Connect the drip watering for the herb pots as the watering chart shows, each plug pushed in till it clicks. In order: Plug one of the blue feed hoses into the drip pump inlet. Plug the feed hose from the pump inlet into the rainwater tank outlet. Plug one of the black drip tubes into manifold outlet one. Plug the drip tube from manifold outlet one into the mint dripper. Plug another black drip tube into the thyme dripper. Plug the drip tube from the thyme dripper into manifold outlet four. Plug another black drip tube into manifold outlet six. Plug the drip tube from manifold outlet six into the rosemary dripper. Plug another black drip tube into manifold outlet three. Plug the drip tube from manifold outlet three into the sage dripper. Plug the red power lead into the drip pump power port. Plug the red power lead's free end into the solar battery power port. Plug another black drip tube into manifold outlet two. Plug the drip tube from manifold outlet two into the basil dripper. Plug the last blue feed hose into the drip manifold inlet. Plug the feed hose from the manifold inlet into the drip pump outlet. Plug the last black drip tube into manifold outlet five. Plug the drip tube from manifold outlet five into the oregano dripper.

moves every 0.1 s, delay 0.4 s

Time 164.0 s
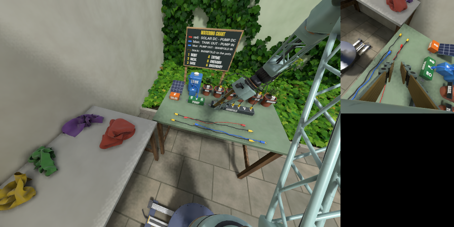C547 R587650411442581508495486599026e604491335

R473529503497506506500
R486523502
R495515501
R498509501
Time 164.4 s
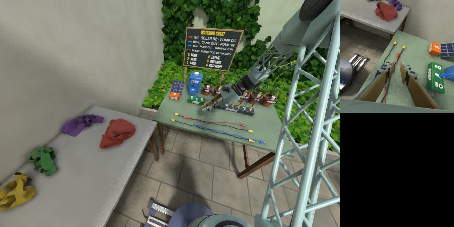C547 R565661415433573508510498599026e598502347

R499505500
R499503500
hold
hold
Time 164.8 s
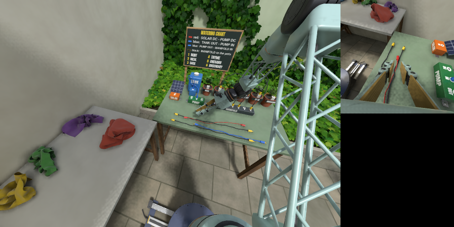C547 R559669415430571509513500599026e598507351

hold
R490506501500500503500
R479513503500500506500
R470521506501499510500
R465523506502499513500
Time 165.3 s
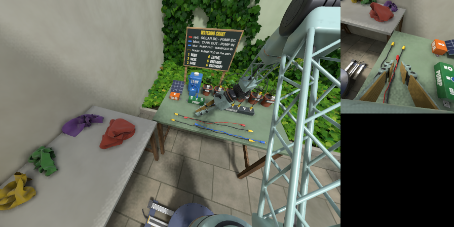C547 R559671416430571510514499599026e598508352

R467525506502499512500
R473524504502500510500
R484520503502501507500
R492517501501501504500
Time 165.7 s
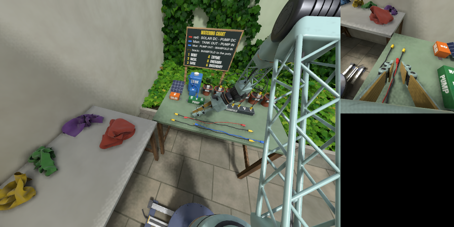C547 R549677417423564509512500599026e597520360

R496511500
R497507500
hold
hold
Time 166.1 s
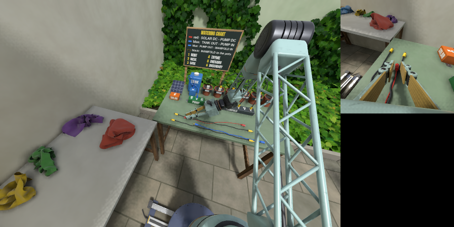C547 R539686419416554509511500599026e597533367

hold
R500500500500500500474
hold
hold
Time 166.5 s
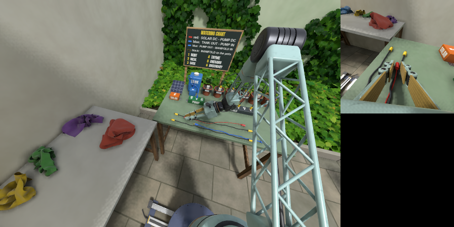C547 R538689419416553510512500599026e596535368

hold
hold
hold
hold
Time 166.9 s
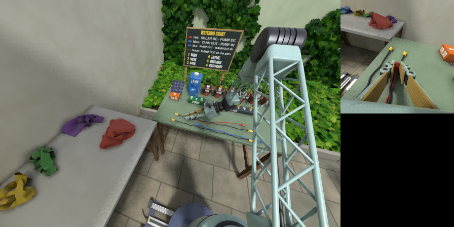C547 R538689419416553510512500599015e596535368

R500490502501499498500
R501479505502497495500
R503472510503495489500
R504471517504493485500
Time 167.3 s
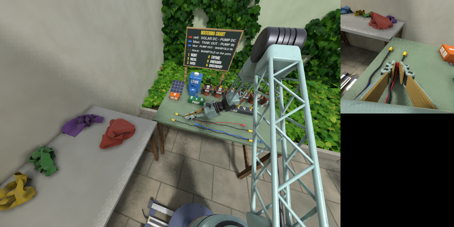C547 R538689419416553510512500599014e596535368

R505474521504492483500
R506478523505493482500
R506482523505493483500
R506483522506493483500
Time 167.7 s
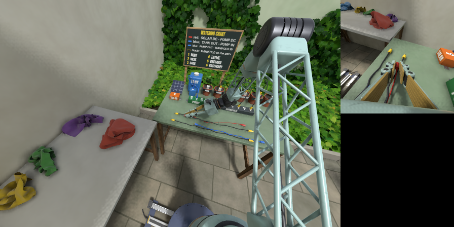C547 R539682421419558509508496600014e593526364

R505485523506493482500
R504485522506493482500
R504487523505493482500
R504489522505493482500
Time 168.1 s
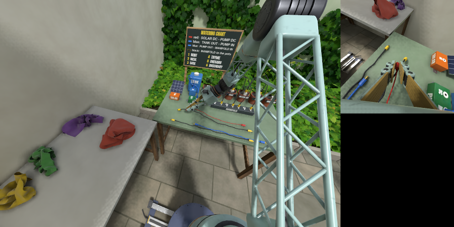C547 R542671431437577505493488599014e580510358

R504490522506493482500
R503491522507493482500
R503492522506493482500
R503492522506493482500
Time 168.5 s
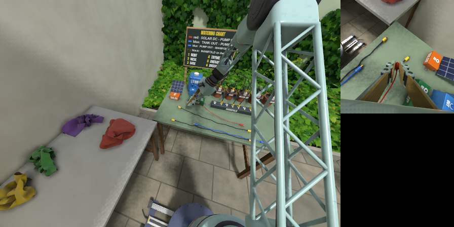C547 R544665441456590505479484596014e569504355

R503493523506493482500
R503494523506493482500
R503496523506493482500
R503497523507493481500
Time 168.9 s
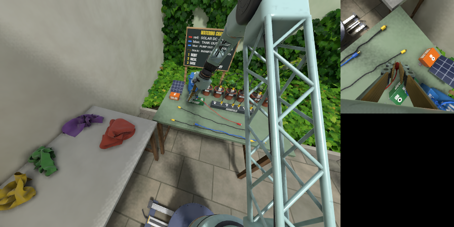C547 R545662449475596508466483593014e561501354

R503497524507493481500
R503499524507493482500
R504501525507493482500
R505505526507493482500
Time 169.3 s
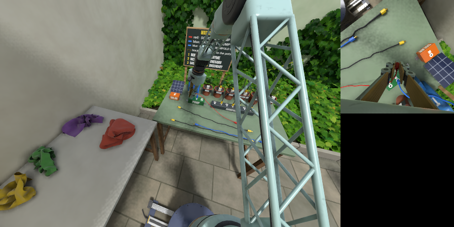C547 R547659459500599515451487586014e548502355

R506511525506493482500
R507518523506493484500
R506521516505496490500
R505520508
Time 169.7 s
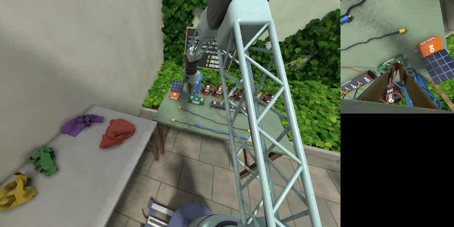C547 R548659468518596523441492580014e541505357

R504514503
R502509501
R501504501
R501503501
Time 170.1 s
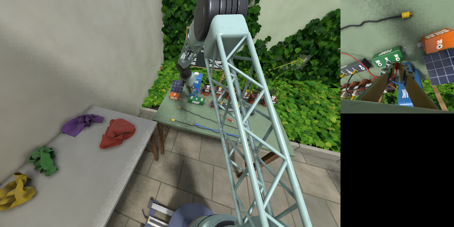C547 R551666478534589531433500574014e534516363

hold
hold
R500500500500500499500
hold
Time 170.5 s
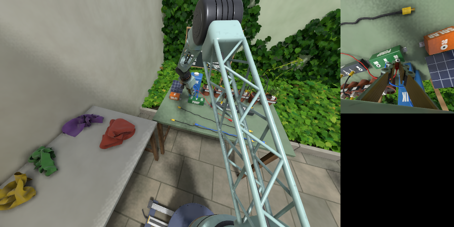C547 R552669478535588532433500574014e534517364

hold
R499503500
R499506500
R500508501
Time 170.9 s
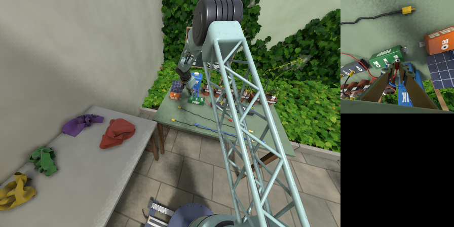C547 R552670478535588532433500574014e534517364

R500508500
R500507500
R500507500
R500508500
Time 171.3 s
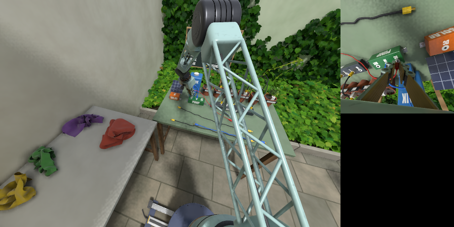C547 R552671478535588532433500574014e534518364

R500509500
R500509500
R500509500
hold
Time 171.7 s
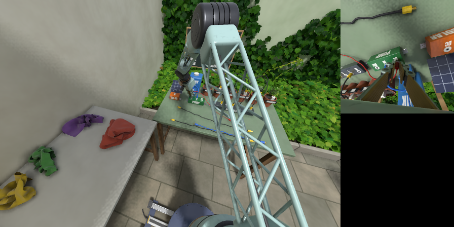C547 R552674479536588532433500574014e533520366

hold
R500504500
R500501500500500501515
R500501500500500501511
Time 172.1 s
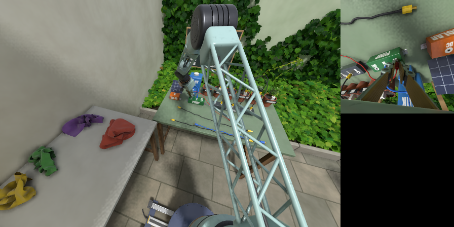C547 R552675479536588532433500574014e533521366

hold
hold
hold
hold
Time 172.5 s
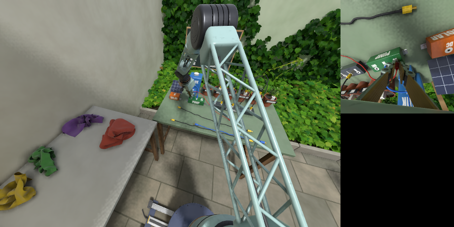C547 R551675479536588532433500574019e533521366

hold
hold
hold
R496488496
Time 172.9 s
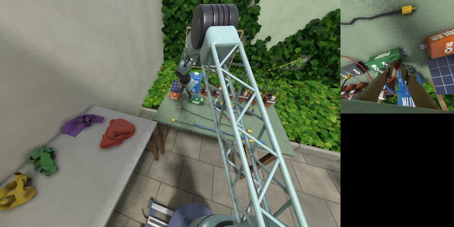C547 R552675479535588532433500574026e534521366

R492475492499499500500
R491464485495494500500
R494464481491489500500
R500468475488486501500
R506473471487485501500
R513482469487485501500
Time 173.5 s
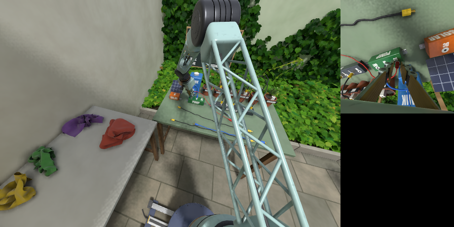C547 R549668476535588532432500573026e533513361

R517486470487486501500
R521489472486486501500
R523490474486486501500
R525491476486486500500
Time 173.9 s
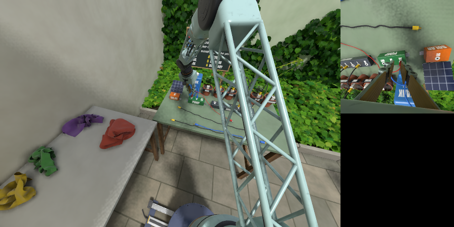C547 R550655465529592525418511556026e538500353

R525491478486485500500
R525492480486485500500
R527492480487486500500
R527493481487486500500
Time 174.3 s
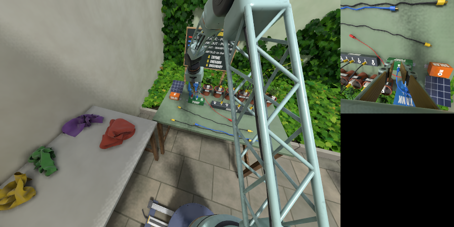C547 R559650453524596515408518534026e546495349

R527495483487486500500
R528496484487485500500
R529497484487485500500
R530499485487486500500
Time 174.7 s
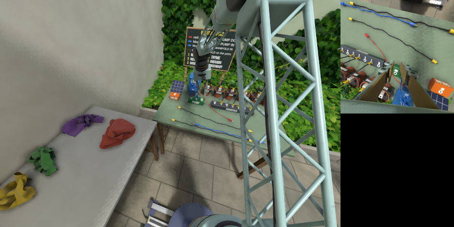C547 R570646444522597503403522509026e553493348

R530501487487486499500
R530504488487486499500
R531505489488485499500
R532507491488485499500
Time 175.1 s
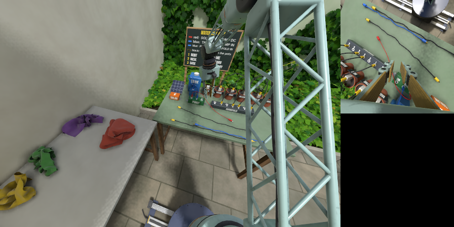C547 R581645438522597492403521486026e558494349

R533508491488486499500
R533512492488486499500
R533514491488485499500
R532520491488485499500
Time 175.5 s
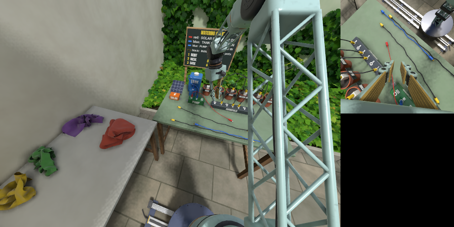C547 R594646433525595480409516462026e564499352

R530524492489486498500
R520525493493490498500
R510522495497495498500
R504515497
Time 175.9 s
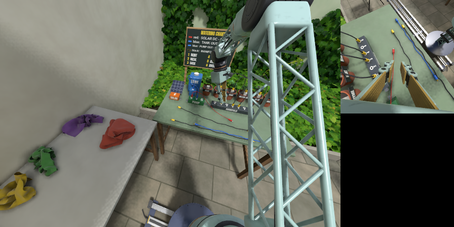C547 R610651429530590469422505438026e572510359

R502510498500499499500
R501505499
R501503500
R500501500
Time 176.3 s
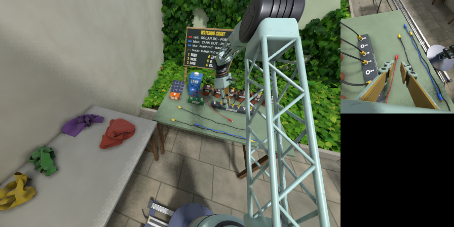C547 R617661426535587465429500429026e574516363

hold
hold
R506510495497501497500
R512521490493501493500
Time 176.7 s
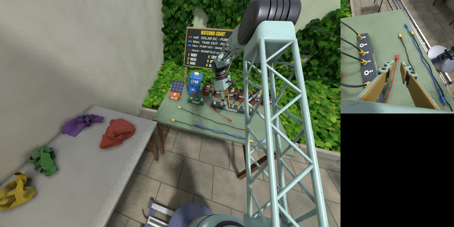C547 R618663426536586465430500429026e574517364

R516531487489501489500
R517532485487502487500
R517535485486502486500
R515535486487501487500
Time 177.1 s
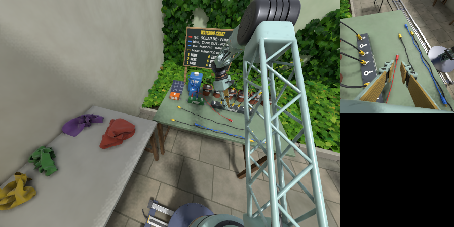C547 R619664425537585464430500429026e574519365

R510530490491500490500
R506523493495499494500
R503515496
R502508498
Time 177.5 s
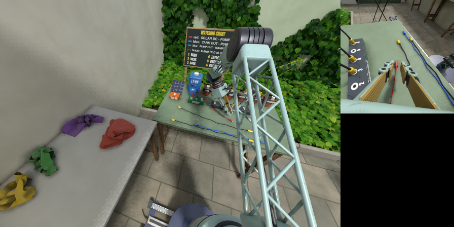C547 R626678419548571448427499431026e573539375

hold
hold
hold
R500501500500500500474
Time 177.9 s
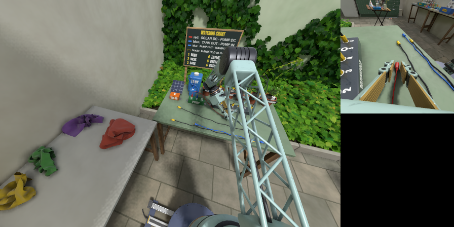C547 R629688415554561442427499431026e573554380

R500501500
hold
hold
hold
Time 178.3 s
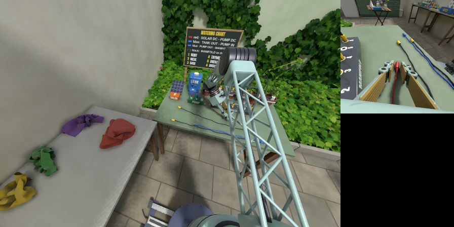C547 R629688415554561443427500431026e573554380

hold
hold
hold
R498488501502501500500
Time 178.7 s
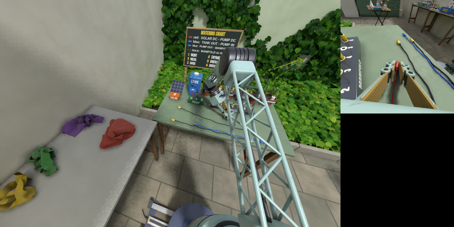C547 R629689415554561443427500431014e573554380

R493477503504502500500
R477473508507504501500
R463477513510507501500
R455482515511508501500
R453487515512508502500
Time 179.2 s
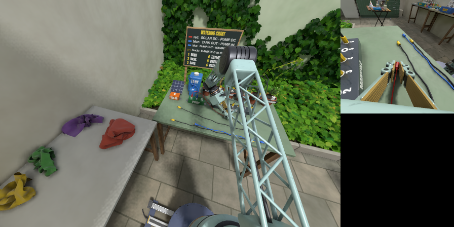C547 R628684416554563444427502432014e572549379

R452491515512509502500
R452492515513510503500
R452492515514510503500
R452492514515509503500
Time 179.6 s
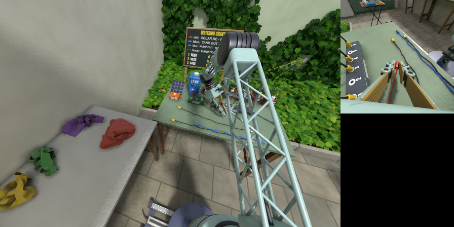C547 R610676422549572450421512440014e563538375

R452492514515509503500
R452492513515510503500
R452493513515510503500
R451492513516510503500
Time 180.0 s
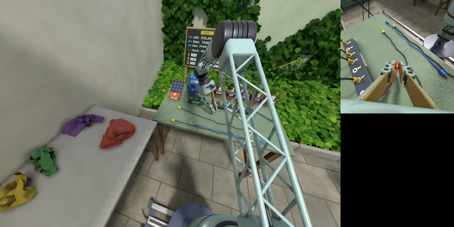C547 R589672428542582460413522455014e554528371

R452492513516510503500
R452492512516510503500
R451494512516510503500
R451494512516509503500
